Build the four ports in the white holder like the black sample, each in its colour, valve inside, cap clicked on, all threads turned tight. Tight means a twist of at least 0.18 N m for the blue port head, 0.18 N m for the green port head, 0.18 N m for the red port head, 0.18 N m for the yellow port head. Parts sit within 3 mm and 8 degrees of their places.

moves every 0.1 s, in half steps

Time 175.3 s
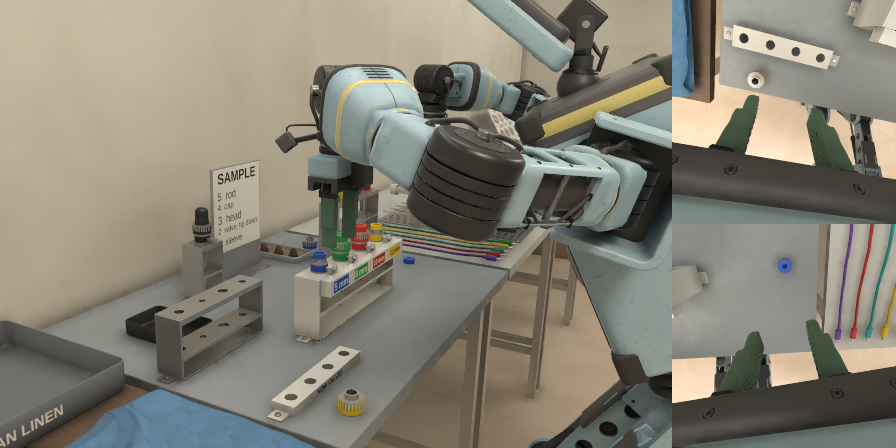C515 R556567624500600500533500594044e623528661 L504567474500600500548500588050e535530406

hold
hold
hold
hold
L501512496
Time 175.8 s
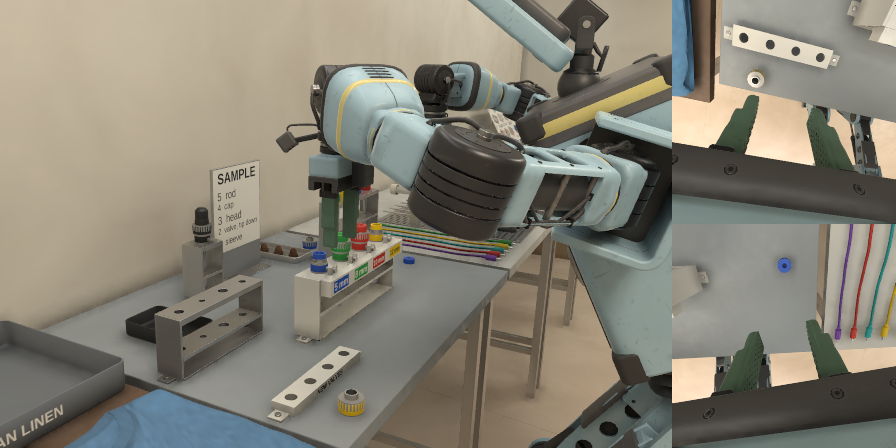C515 R557567624500600500533500594044e623528661 L504567474500600500548500588050e535530406

L504526488
L507548478
L509566471
L511582464
L511588460
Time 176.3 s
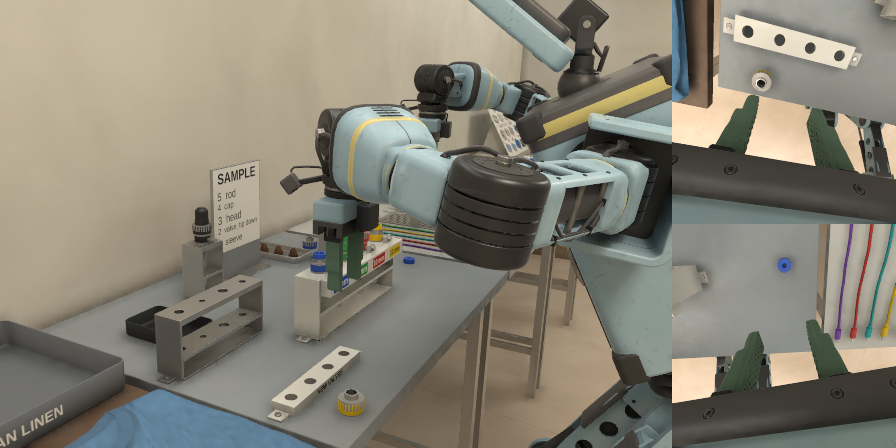C515 R557567624500600500533500594044e623528661 L506583466500600500548500588050e540536399

L513590459
L514588461
L513582464
L511574466
L508556476
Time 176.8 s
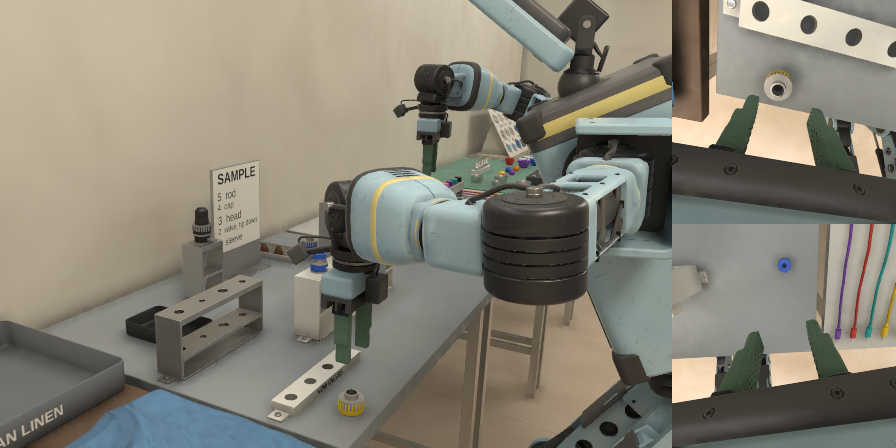C515 R557567624500600500533500594044e623528661 L510605457500600500548500588050e549543392

L504534486
L502516493
hold
hold
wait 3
L498498501
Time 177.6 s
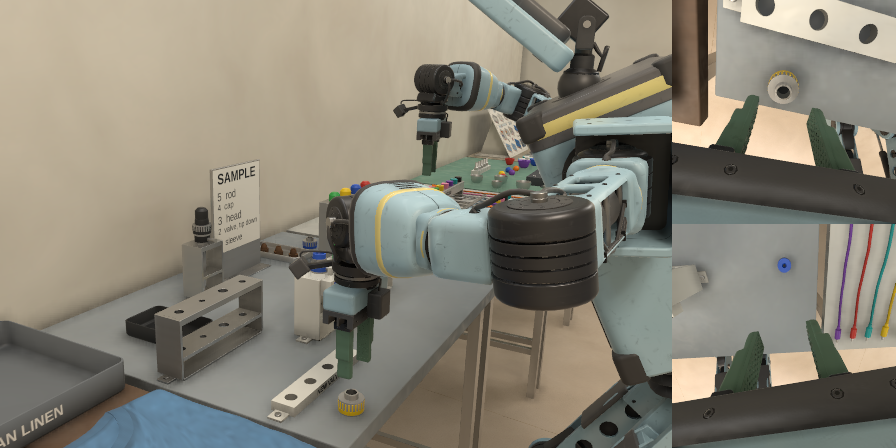C515 R557567624500600500533500594044e623528661 L510608455500600500548500588050e551544391

hold
L498500501
hold
hold
L500510500
L499522498
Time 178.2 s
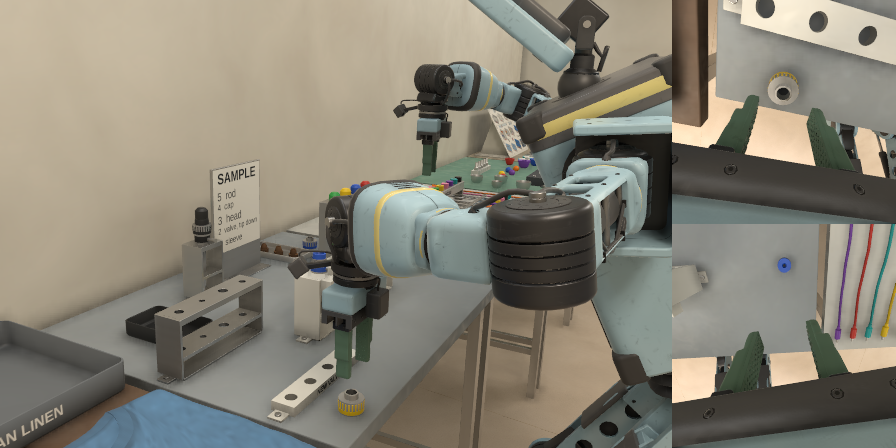C515 R557567624500600500533500594044e623528661 L510609455500600500548500588050e551544391

L497538499
L497548499
L497548499e491502505
L500542500
L500532500
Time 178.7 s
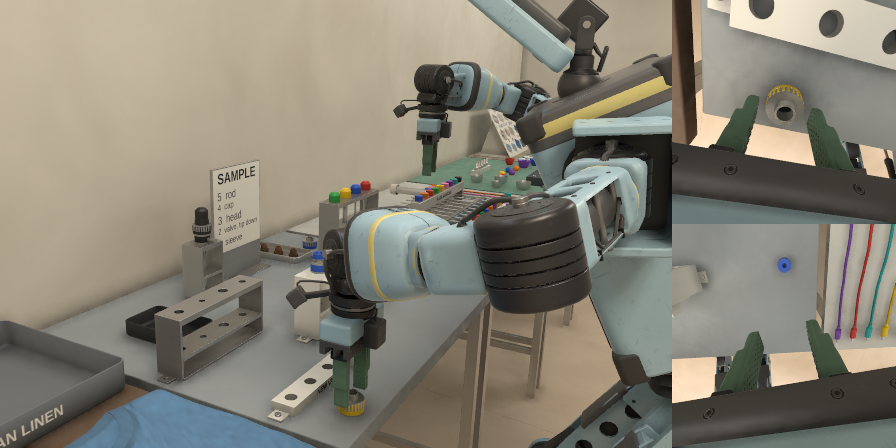C515 R557567624500600500533500594044e623528661 L509620455500600500548500588050e549545393

L502526499
hold
L500504500
hold
L500500500500500500480
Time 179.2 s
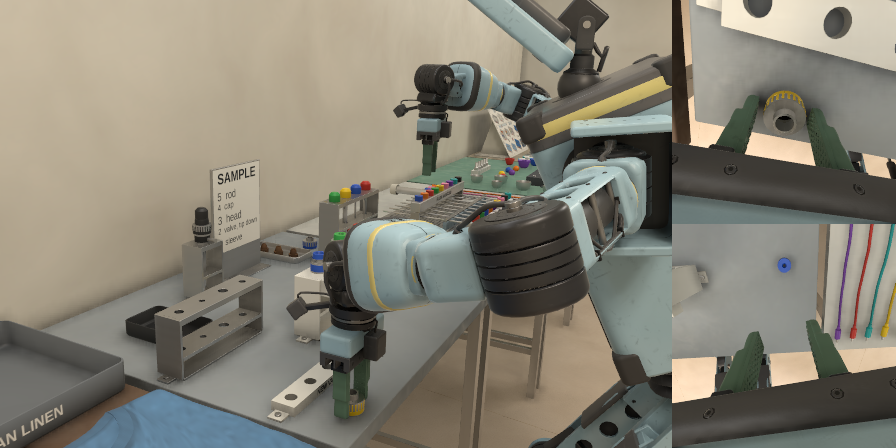C515 R557567624500600500533500594044e623528661 L509624455500600500548500588050e548546393

hold
hold
hold
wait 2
L500484500500500500490
L499466504
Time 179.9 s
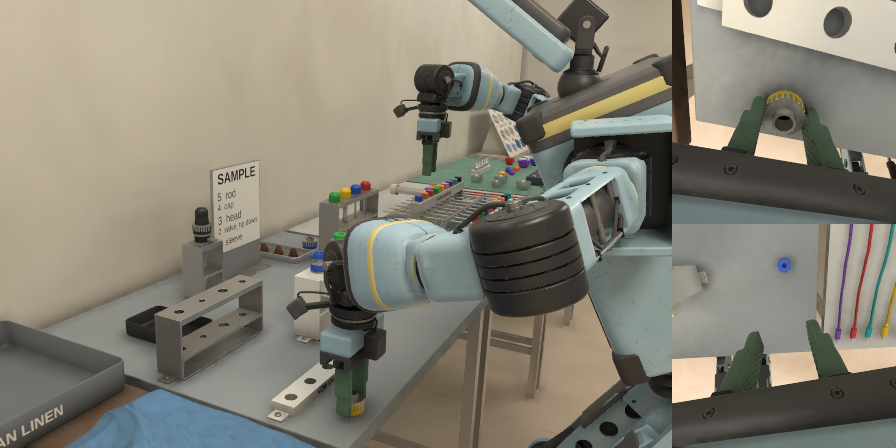C515 R557567624500600500533500594044e623528661 L509623455500600500548500588037e549546393

L502444518500490500500
L504428537500476500500
L507424561500468500500
L510432581500464500500
L512442593500462500500
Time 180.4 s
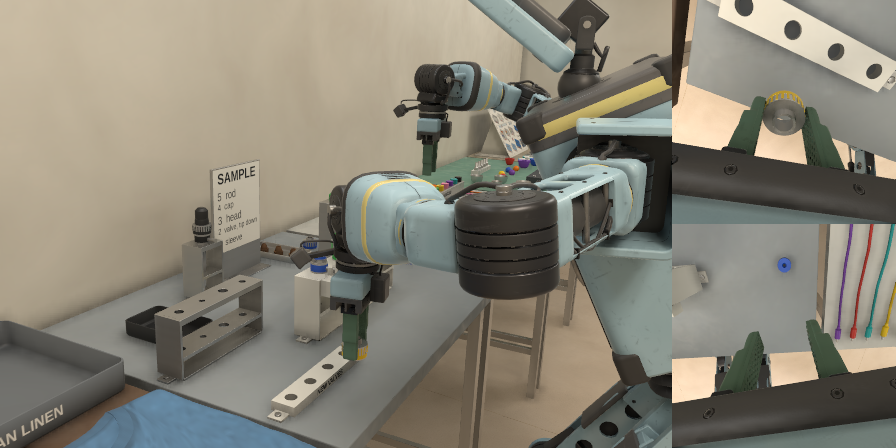C515 R557567624500600500533500594044e623528661 L511605467500600500527500596037e542543398

L511448598500462500500e432480566
L512452600500462500500e433476575
L513454602500462500500e436478582
L514456601502462499500e442480588
L513456602502462499500e449474590
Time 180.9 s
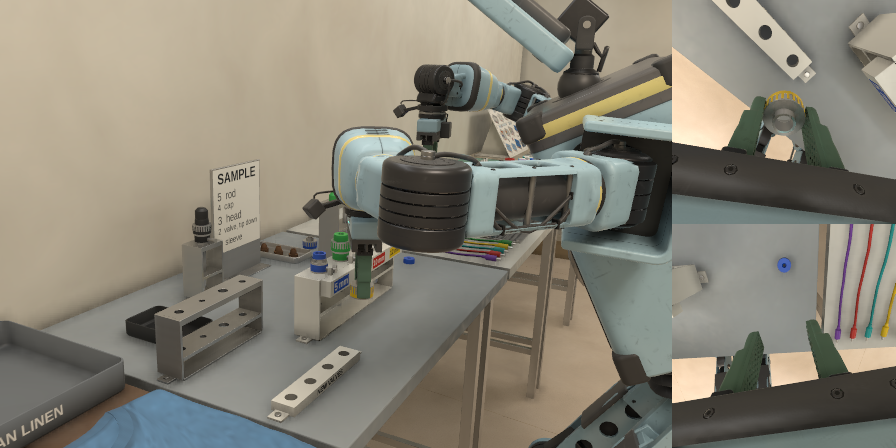C515 R557567624500600500533500594044e623528661 L514592494500600499492501600037e524538418

L513458604500462500500
L513462604500462500500
L514462605500460500500
L511462604501462502500
L513464604501462502500e486470605
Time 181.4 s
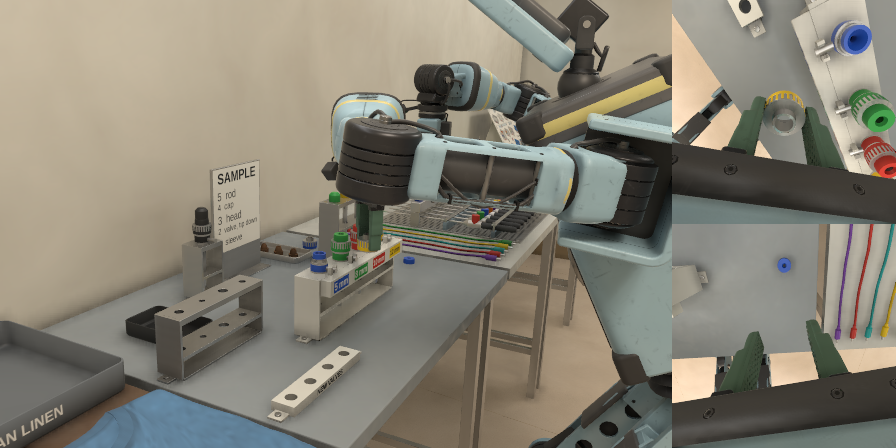C515 R557567624500600500533500594044e623528661 L518581523500600499458501591037e515531446

L513464604503462501500e494468604
L513464604503462501500e502468601
L513466604500462500500
L512466606501462502500
L514470605501462502500
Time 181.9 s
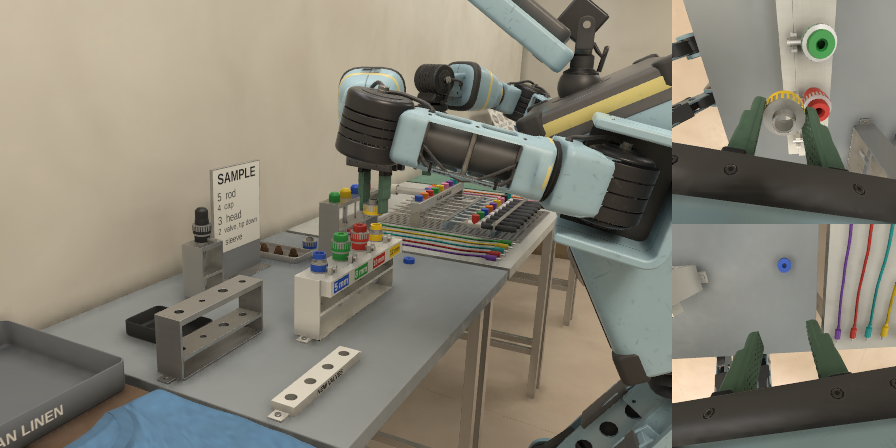C515 R557567624500600500533500594044e623528661 L521572551500600499429501570037e516523475

L514470605503462501500
L513476604503464501500e537484599
L510488588501470502500e538488584
L506502566501476502500e532494567
L502518535502486499500
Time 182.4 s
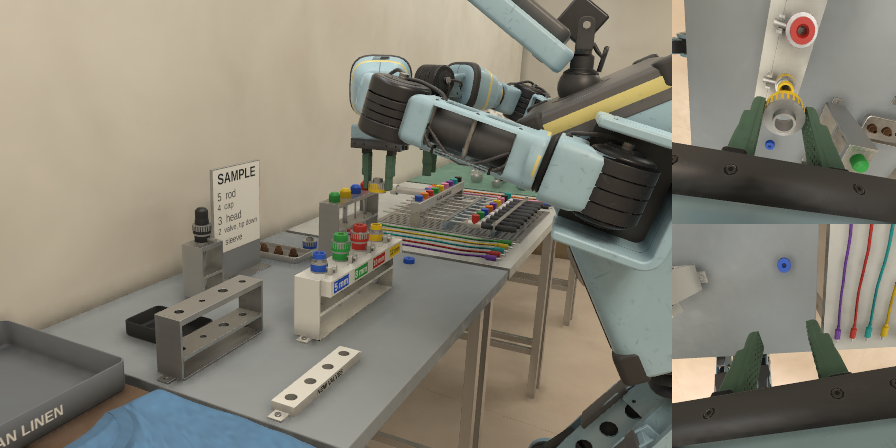C515 R557567624500600500533500594044e623528661 L525568576500600499411500545037e525520499

L500524511
L500518500
hold
L500500500
hold
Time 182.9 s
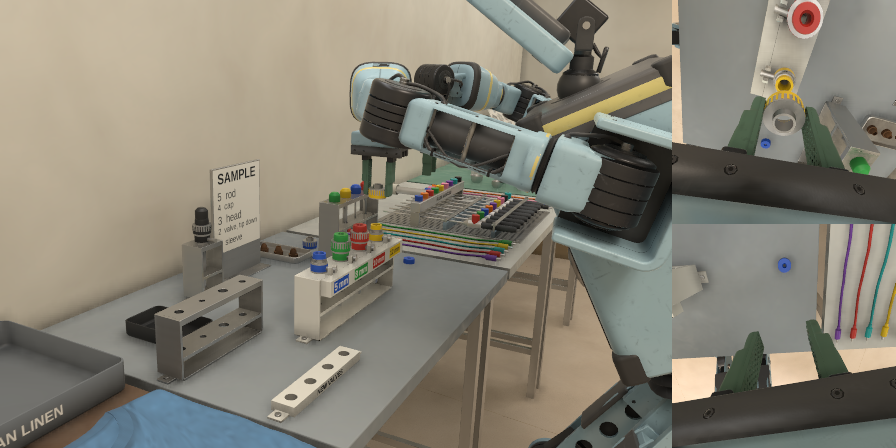C515 R557567624500600500533500594044e623528661 L525571577500600500410500543037e525522500

L499502498
L499512498
L499528498
L499552498
L499570498
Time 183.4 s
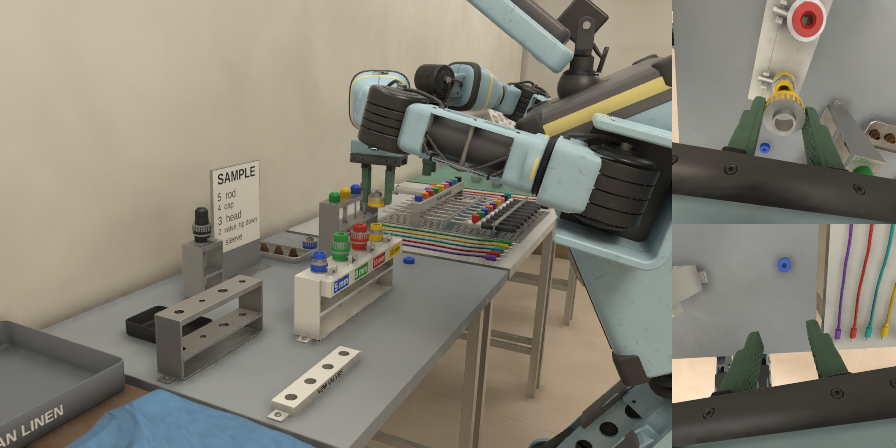C515 R557567624500600500533500594044e623528661 L525577577500600500410500543037e524525500

L499562498
L500540500
L500518500
hold
hold
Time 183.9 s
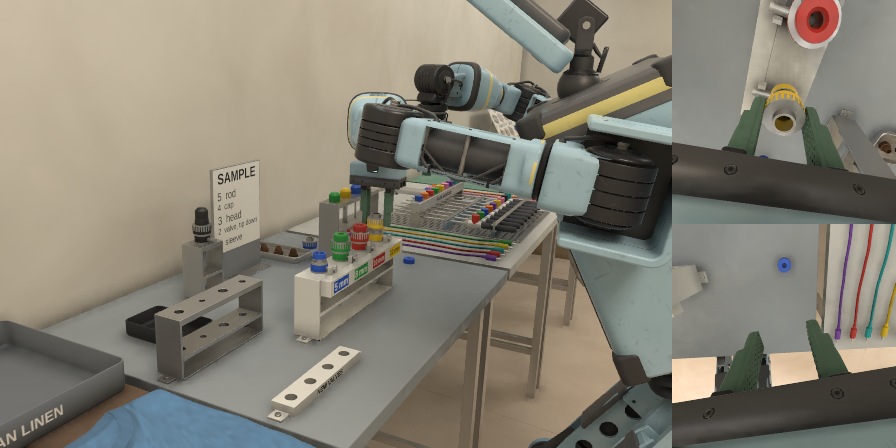C515 R557567624500600500533500594044e623528661 L524587577500600500410500543037e523530500

L501502502
L503506501
L503510501
L500510500
hold
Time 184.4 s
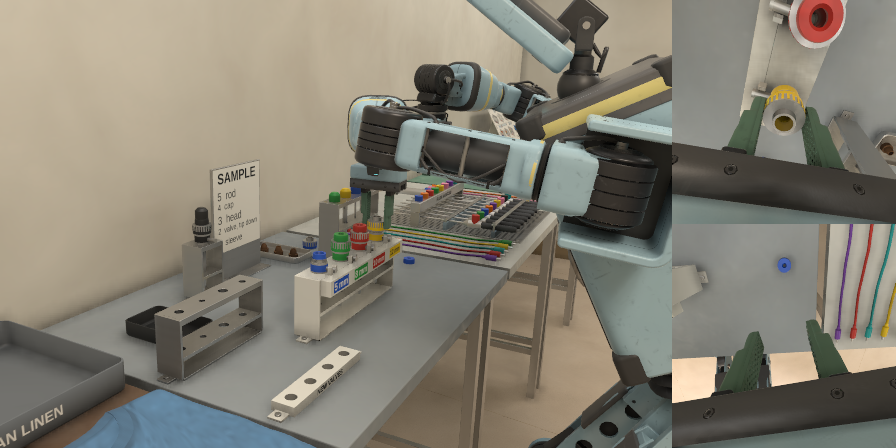C515 R557567624500600500533500594044e623528661 L525588577500600500410500543037e523531500

hold
L500502500498544501500e502498499
L500504500498590501500
L500504500500610500500
L500504500500610500500e499506503
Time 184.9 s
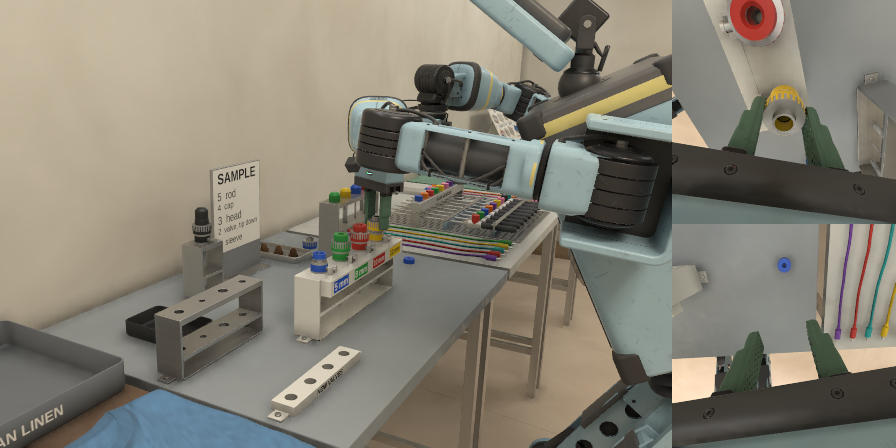C515 R557567624500600500533500594044e623528661 L525588577500600500453500588037e522532500

L500504500500612500500
L500504500500612500500
L500504500500612500500e499504498
L500504500499610498500
L500504500499610498500
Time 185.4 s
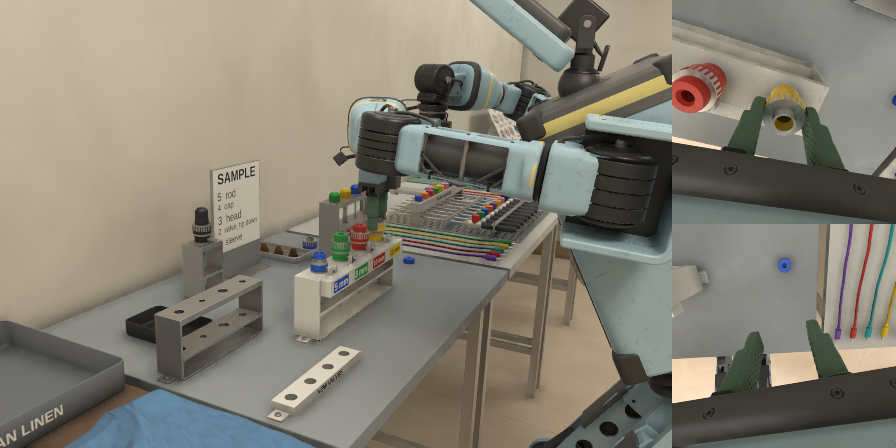C515 R557567624500600500533500594044e623528661 L525588577500600500551500586037e522533500

L500504500500610500500e499506503
L501504502500610500500
L501502502500610500500
L501502502501610497500e499504498
L501502502501610497500
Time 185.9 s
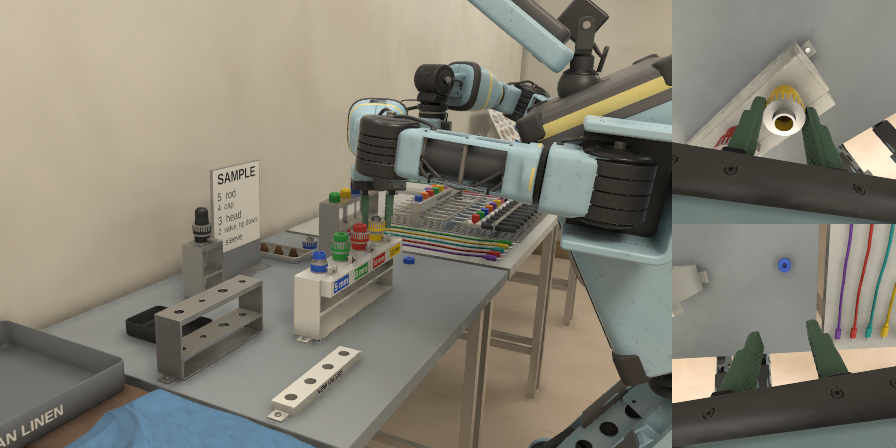C515 R557567624500600500533500594044e623528661 L524589577500600500600500501037e522535500

L503502501499610498500
L503502501500612500500e500504500
L503504501499612498500
L503504501499612498500
L503504501499610498500e500504500
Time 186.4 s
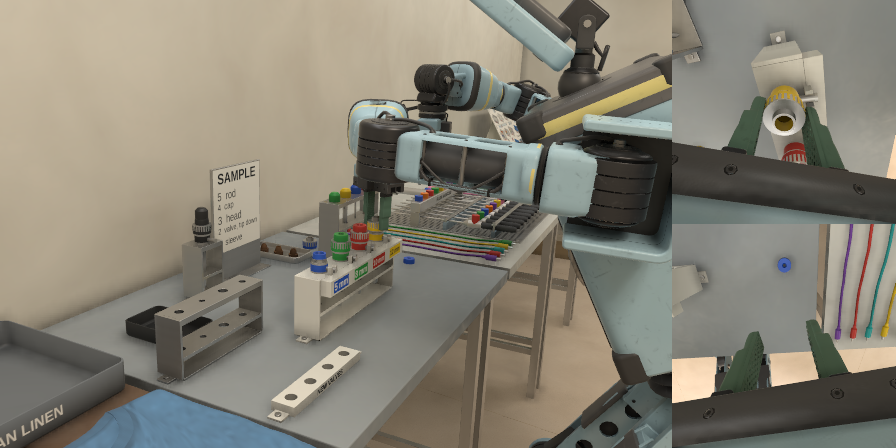C515 R557567624500600500533500594044e623528661 L524589577499600500552500415037e522536500

L502504499499610498500
L502504499499610498500
L502504499499610498500e499502498
L502504499499612498500
L502504499497612499500
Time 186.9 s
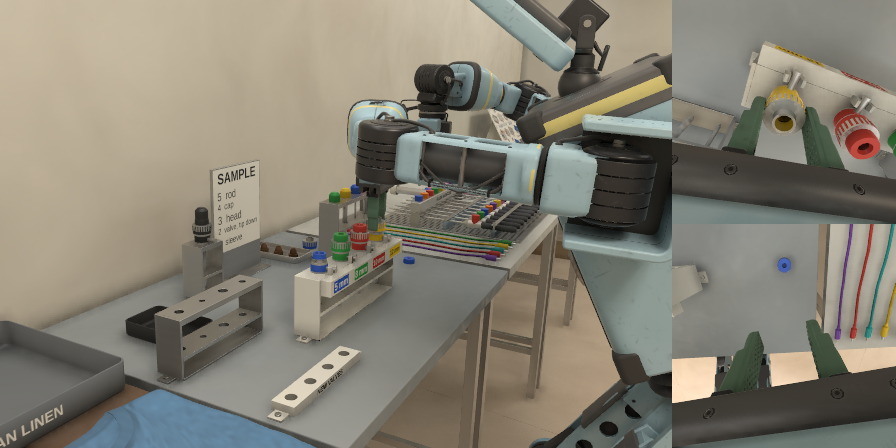C515 R557567624500600500533500594044e623528661 L524589577500600501454501411037e522537500

L502504499497610499500
L502504499499610498500e500498500
L502504499499610498500
L502504499498604501510
L502504499498564501500
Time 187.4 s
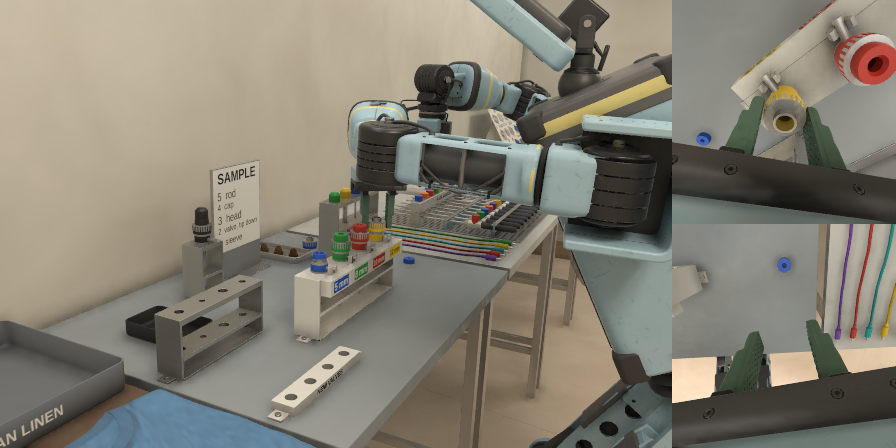C515 R557567624500600500533500594044e623528661 L525589577500600500401500487046e522537500

L500502500500524500500
hold
L499500498500500500500
hold
L500500500
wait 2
